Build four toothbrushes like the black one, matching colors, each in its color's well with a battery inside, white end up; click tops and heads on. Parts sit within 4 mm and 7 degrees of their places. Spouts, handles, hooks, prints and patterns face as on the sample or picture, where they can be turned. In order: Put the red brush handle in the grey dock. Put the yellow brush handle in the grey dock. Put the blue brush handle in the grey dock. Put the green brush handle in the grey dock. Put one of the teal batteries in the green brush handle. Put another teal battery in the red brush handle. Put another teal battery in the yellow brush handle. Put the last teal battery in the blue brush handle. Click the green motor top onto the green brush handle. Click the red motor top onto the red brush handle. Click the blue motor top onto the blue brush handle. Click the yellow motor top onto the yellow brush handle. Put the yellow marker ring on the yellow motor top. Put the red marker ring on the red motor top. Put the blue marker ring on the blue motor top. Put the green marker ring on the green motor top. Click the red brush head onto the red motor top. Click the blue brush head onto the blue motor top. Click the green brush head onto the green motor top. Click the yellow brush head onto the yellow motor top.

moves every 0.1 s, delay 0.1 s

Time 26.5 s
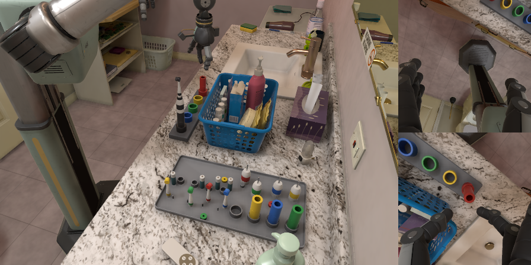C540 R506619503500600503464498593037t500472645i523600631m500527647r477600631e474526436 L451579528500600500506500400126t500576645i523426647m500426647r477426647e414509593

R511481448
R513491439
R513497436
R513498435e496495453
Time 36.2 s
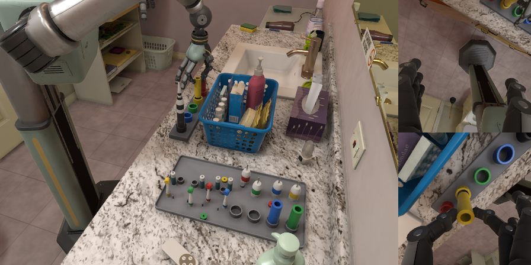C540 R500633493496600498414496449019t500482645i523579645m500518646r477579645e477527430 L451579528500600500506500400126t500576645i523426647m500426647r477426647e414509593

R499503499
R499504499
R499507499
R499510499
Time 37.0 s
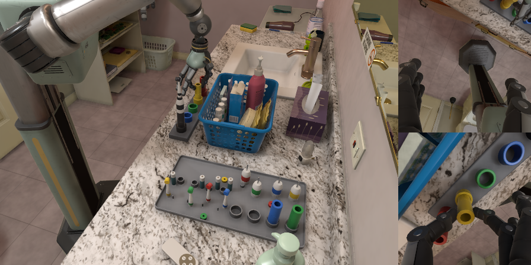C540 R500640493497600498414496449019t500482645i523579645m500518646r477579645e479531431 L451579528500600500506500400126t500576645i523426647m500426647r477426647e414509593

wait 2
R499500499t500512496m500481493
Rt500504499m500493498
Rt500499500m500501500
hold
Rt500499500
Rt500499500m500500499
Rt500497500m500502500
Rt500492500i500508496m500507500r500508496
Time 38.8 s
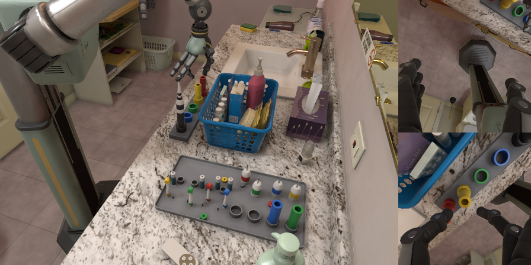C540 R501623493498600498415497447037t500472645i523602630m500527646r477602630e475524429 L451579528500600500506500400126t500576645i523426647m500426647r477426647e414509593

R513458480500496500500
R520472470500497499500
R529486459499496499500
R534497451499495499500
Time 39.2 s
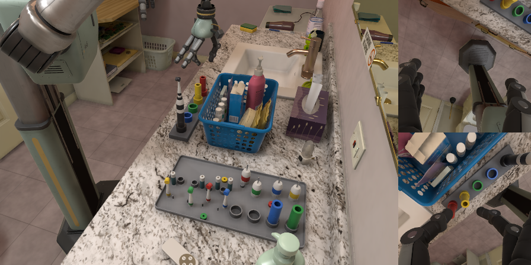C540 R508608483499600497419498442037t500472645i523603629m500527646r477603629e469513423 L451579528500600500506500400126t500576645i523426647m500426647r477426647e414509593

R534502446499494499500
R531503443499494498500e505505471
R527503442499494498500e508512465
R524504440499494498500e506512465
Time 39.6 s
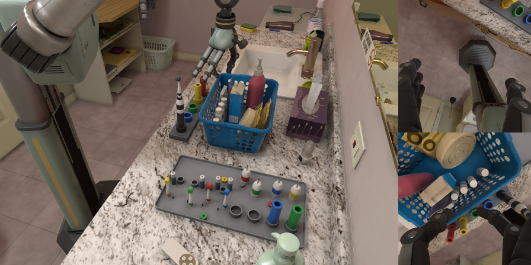C540 R523608460501600495424498435037t500472645i523603629m500527646r477603629e470513412 L451579528500600500506500400126t500576645i523426647m500426647r477426647e414509593

R522504439499494498500e503512465
R519504438499494498500e501511466
R517504437498493498500e498508468
R515503437498493498500e497510468
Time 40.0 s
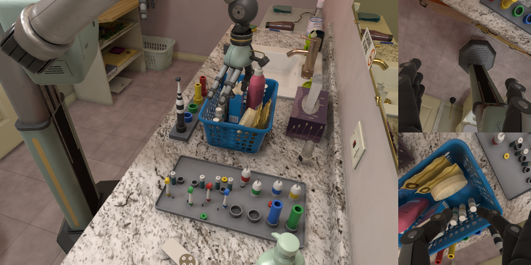C540 R533610433504600494430499428037t500472645i523603629m500527646r477603629e471518395 L451579527500600500506500400126t500576645i523426647m500426647r477426647e413509594

R514503438499493498500e496511470
R513504437499494499500e495511473
R514503436498494499500e496513474
R513503437498494498500e497513477
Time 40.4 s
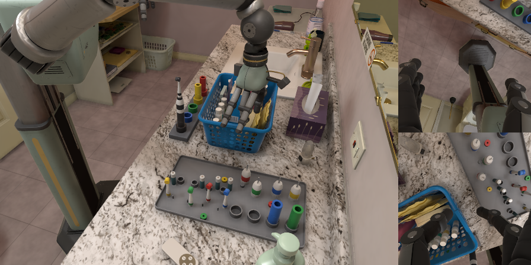C540 R540612406507600493438499422037t500472645i523603629m500527646r477603629e468522381 L451579527500600500506500400126t500576645i523426647m500426647r477426647e413509594

R513504438498494498500e498515479
R513504437498494498500e499516483
R513505438498495499500e502517488
R513507440498495499500e504520491
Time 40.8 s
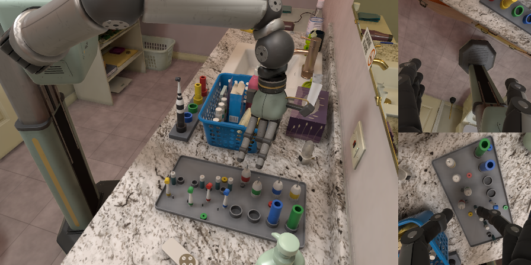C540 R546614378509599492445498417037t500472645i523603629m500527646r477603629e466528371 L451579527500600500506500400126t500576645i523426647m500426647r477426647e413509594

R511515449499496499500e507524493
R508526460499497499500e507528493
R505536474499497499500e507530493
R502540486499498499500e506530493
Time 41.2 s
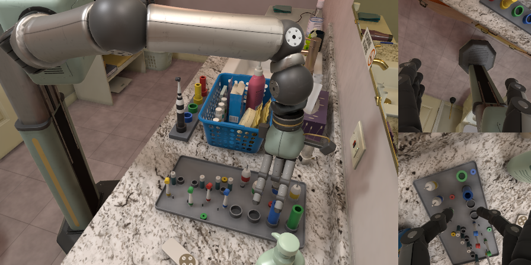C540 R551623357511599491450498414037t500472645i523603629m500527646r477603629e469538367 L451579527500600500506500400126t500576645i523426647m500426647r477426647e413509594

R500533495499499499500e504525495
R499523499e503519497
R499511501
hold
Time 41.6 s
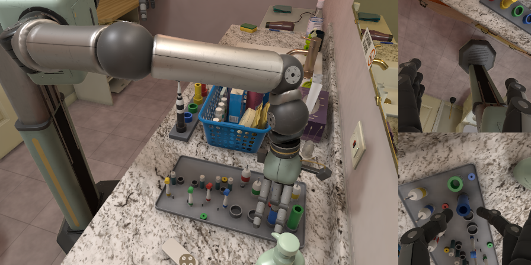C540 R551636355511599491451497413037t500472645i523603629m500527646r477603629e470548364 L451579527500600500506500400126t500576645i523426647m500426647r477426647e413509594

hold
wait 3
R498498502
hold
hold
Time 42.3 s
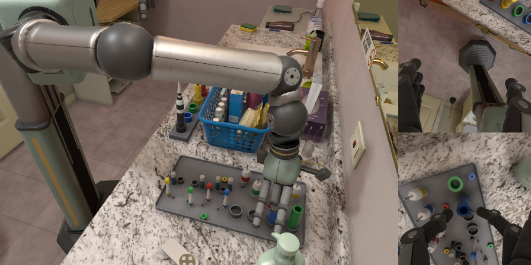C540 R551636355511599491451497413037t500472645i523603629m500527646r477603629e470549364 L451579527500600500506500400126t500576645i523426647m500426647r477426647e414509594

hold
R498506502499500500500
R497513503
R497516502499499500500
R497514501t500502500m500499500
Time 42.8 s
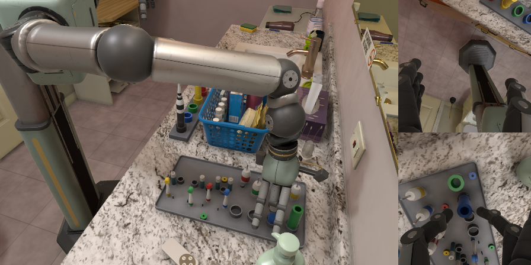C540 R551639356511599490451497413037t500472645i523603629m500527646r477603629e470550364 L451579527500600500506500400126t500576645i523426647m500426647r477426647e414509594

R498508501t500505500m500496500
R499502501t500505500
R499500500t500505500m500496500
Rt500505500m500496500
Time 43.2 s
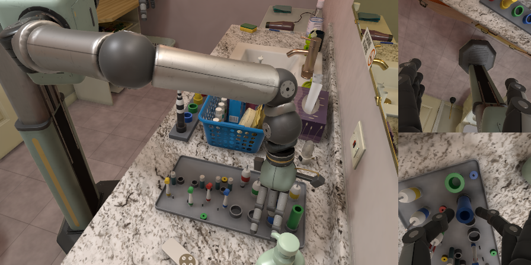C540 R551644356511599489452496413031t500476645i523603629m500524646r477603629e470552363 L451579527500600500506500400126t500576645i523426647m500426647r477426647e414509594

Rt500505500m500496500
Rt500505500m500496500
Rt500505500m500496500
R498497501t500503499m500495499
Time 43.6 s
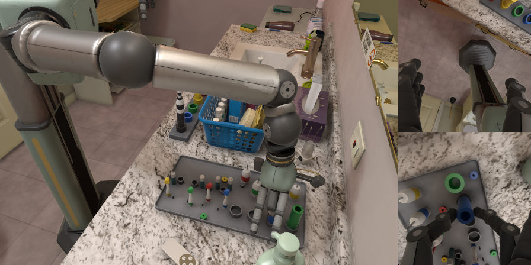C540 R551644356511599489452496413022t500480645i523603629m500520646r477603629e470552363 L451579527500600500506500400126t500576645i523426647m500426647r477426647e414509594

R498490501t500509496i500497503m500485494r500497503
R498481502t500514494i500494505m500477490r500494505
R496468506500501500500t500515494i500492506m500477490r500492506
R492457513500503500500t500516493i500494505m500476490r500494505
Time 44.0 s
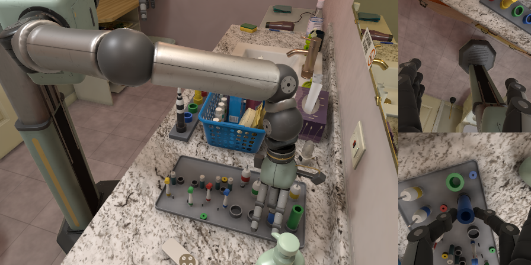C540 R551640356511599489452496413019t500482645i523600632m500519646r477600632e470550363 L451579527500600500506500400126t500576645i523426647m500426647r477426647e414509594

R486456525500504500500i500494505r500494505
R479462536500504500500t500515494i500493505r500493505
R474468545500505501500i500494504r500494504e489477499
R471473551501507501500e491472505
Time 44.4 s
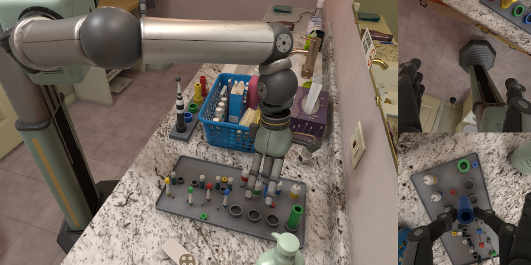C540 R545623366511599489447496415019t500482644i523592638m500519646r477592638e465541361 L451579527500600500506500400126t500576645i523426647m500426647r477426647e413509594

R470476553501507501500i500496502r500496502e493472509
R469476555500507501500e495471514
R469476554500508501500i500496502r500496502e495468519
R469476554501509501500i500495502r500495502e496468522
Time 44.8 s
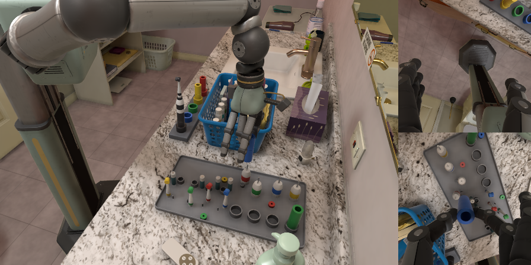C540 R533612388510599488439496421019t500482644i523586641m500519646r477586641e461529363 L451579527500600500506500400126t500576645i523426647m500426647r477426647e414509593

R469477553501509501500e496470525
R469476554500509501500i500495502r500495502e495469529
R470476553500509501500e496472531
R470476554501509501500e494472533
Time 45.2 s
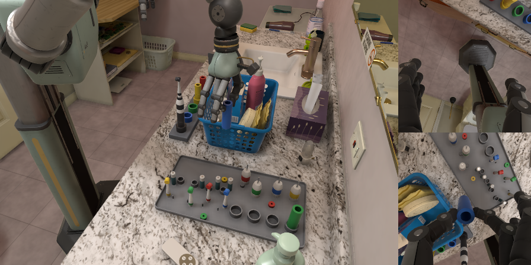C540 R520602411508599487429496430019t500482644i523581644m500519646r477581644e458515373 L451579527500600500506500400126t500576645i523426647m500426647r477426647e414509593

R470476553501509500500e493475534
R470476553500509500500e494478534
R469476553500509501500e491477538
R470477552500508501500e491481537
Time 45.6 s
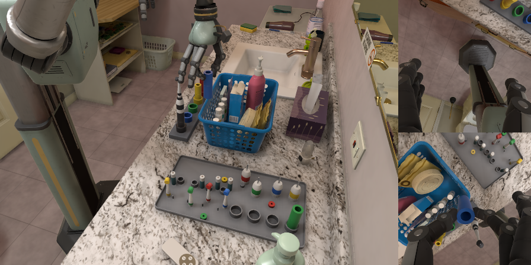C540 R507592434506599486420497440019t500482644i523579644m500519646r477579644e455503387 L451579527500600500506500400126t500576645i523426647m500426647r477426647e414509593

R472481550501508500500e494487534
R474489545501507500500e493488532
R479505534500506500500e500495526
R485520524500505500500e511506518
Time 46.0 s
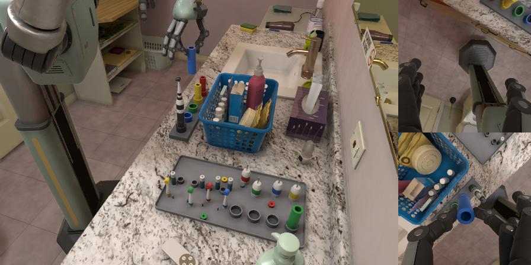C540 R495585456505599485414496450019t500482644i523579644m500519646r477579644e451496403 L451579528500600500506500400126t500576645i523426647m500426647r477426647e414509593

R491538514501505501500e522517510
R496552505501506501500e530525505
R498560500500506500500e535533504
R499561499500505499500e534535506
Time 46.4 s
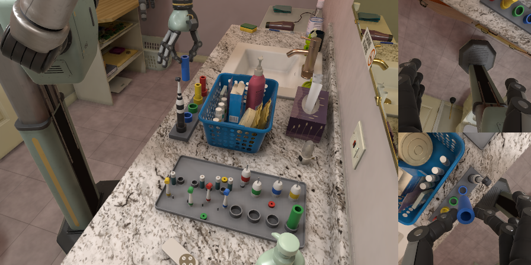C540 R490600463502599485410496457019t500482644i523579644m500519646r477579644e459502408 L451579528500600500507500400126t500576645i523426647m500426647r477426647e414509593

R498558499500504499500e528533508
R498551499500504500500e523529508
R498537499e516522507
R499523499
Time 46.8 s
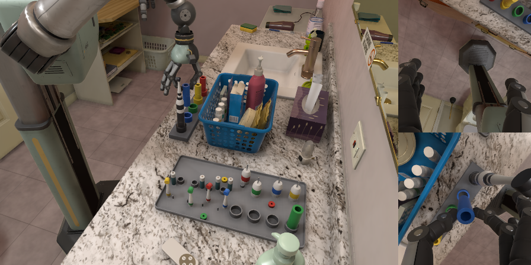C540 R490625464501599484407495464019t500482644i523579644m500519646r477579644e472516412 L451579528500600500506500400126t500576645i523426647m500426647r477426647e414509593

R499511499
hold
hold
hold
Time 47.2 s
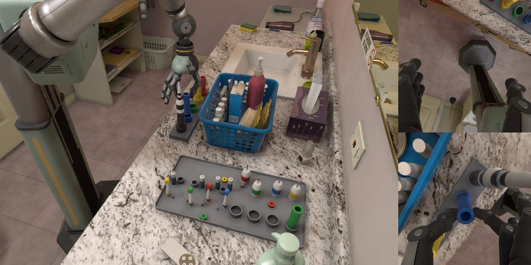C540 R490632464501599484407496464019t500482644i523579644m500519646r477579644e474520413 L451579528500600500506500400126t500576645i523426647m500426647r477426647e413509593

hold
hold
R500499498
R500499497
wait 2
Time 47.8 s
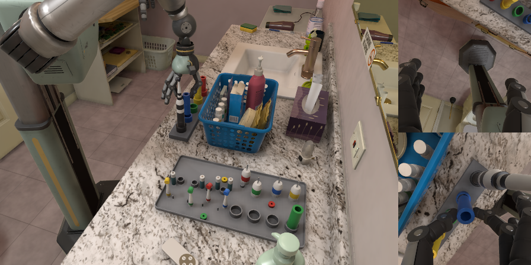C540 R491632463501599484407496464019t500482644i523579644m500519646r477579644e474520413 L451579528500600500506500400126t500576645i523426647m500426647r477426647e414509593

hold
R499503499501500500500
R500506500
R500506499
R499505499
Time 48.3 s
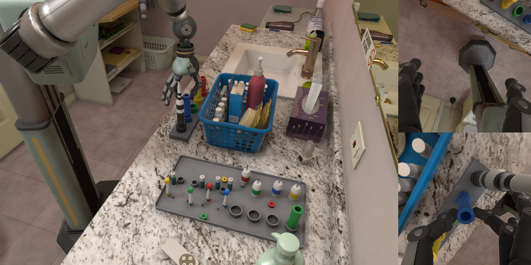C540 R491634463501599485407496464019t500482644i523579644m500519646r477579644e475521412 L451579528500600500506500400126t500576645i523426647m500426647r477426647e414509593

R498507499
R498510499
R499512499
R499512500
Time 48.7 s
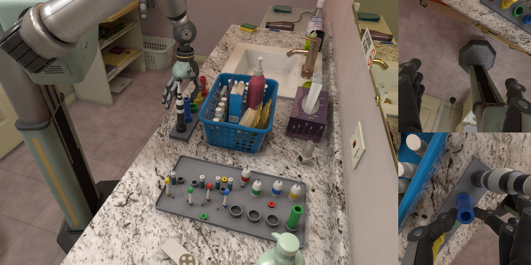C540 R491637463501599485407496464019t500482644i523579644m500519646r477579644e476523413 L451579528500600500506500400126t500576645i523426647m500426647r477426647e414509593

hold
R499501499
hold
hold
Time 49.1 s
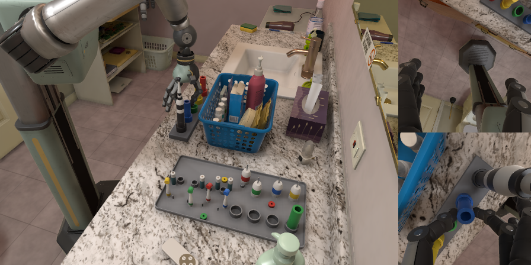C540 R491640463501599485407496464019t500482644i523579644m500519646r477579644e477525414 L451579528500600500506500400126t500576645i523426647m500426647r477426647e414509593

hold
hold
R499501499
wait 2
Rt500511496i500499501m500482493r500499501
Rt500504499i500499500m500494498r500499500
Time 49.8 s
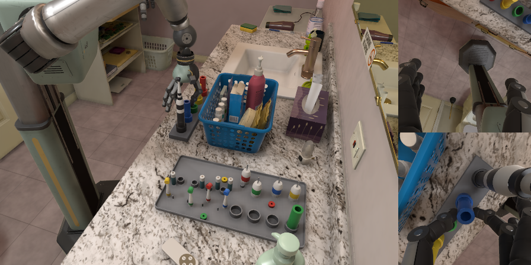C540 R491640463501599485407496464019t500482645i523578645m500519646r477578645e477525414 L451579528500600500506500400126t500576645i523426647m500426647r477426647e414509593

Rt500499500i500500499m500500501r500500499
Ri500501500m500501500r500501500
Rt500499500i500501500r500501500
Rt500499500m500500499
Rt500497500m500502500
Rt500491500i500508496m500507500r500508496
Rt500491500i500514492r500514492
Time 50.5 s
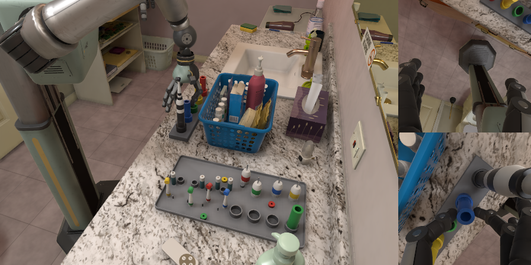C540 R491640463501599485407496464024t500479645i523579644m500521646r477579644e477525414 L451579528500600500506500400126t500576645i523426647m500426647r477426647e414509593

R499497499t500494500i500514492m500504500r500514492
R499490499i500513491r500513491
R499481499501501500500i500511492r500511492
R499467499501505499500
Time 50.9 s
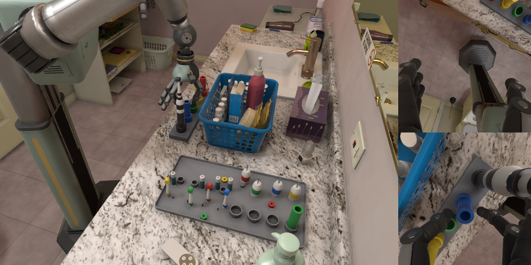C540 R491639463501599485407496464037t500472645i523594636m500527646r477594636e477524413 L451579528500600500506500400126t500576645i523426647m500426647r477426647e414509593

R499453499501510497500i500505496r500505496e483473490
R499442499500514496500e477467490
R499437499501516496500
R500437498501518495500
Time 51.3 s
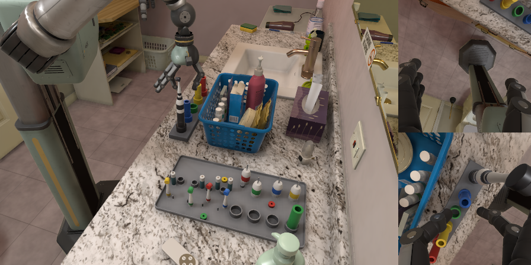C540 R491620463503599486403500477037t500472645i523602630m500527646r477602630e470513409 L451579528500600500506500400126t500576645i523426647m500426647r477426647e414509594

R503442494501519495500e476475490
R508454486501518495500e473475490
R513469477502516496500e478482486
R520486465502518496500e489495477
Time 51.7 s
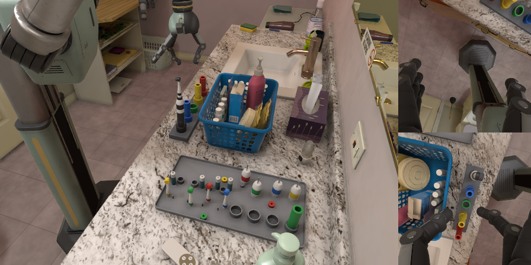C540 R492596461507599487400507504037t500472645i523602630m500527646r477602630e458502403 L451579528500600500506500400126t500576645i523426647m500426647r477426647e414509593

R526500456502521495500
R531510449503523494500
R532515447503526493500
R532517445504528493500e503517466
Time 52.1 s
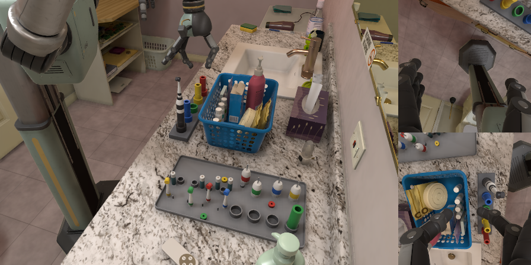C540 R504594444510599488407514534037t500472645i523602630m500527646r477602630e456503391 L451579528500600500506500400126t500576645i523426647m500426647r477426647e414509593

R532516446504528493500
R531515447504527493500
R532516447505527493500
R533516447505527493500
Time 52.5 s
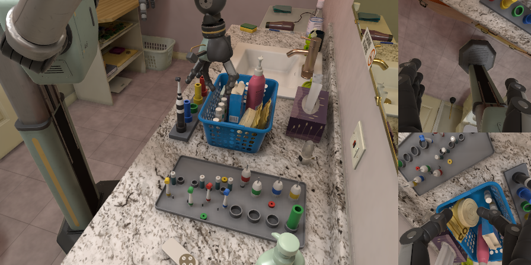C540 R518601420515598489431518570037t500472645i523602630m500527646r477602630e457511376 L451579527500600500506500400126t500576645i523426647m500426647r477426647e414509594

R532516447505528493500
R532515448506527493500
R533515447506526493500
R533515448506524494500e505529483
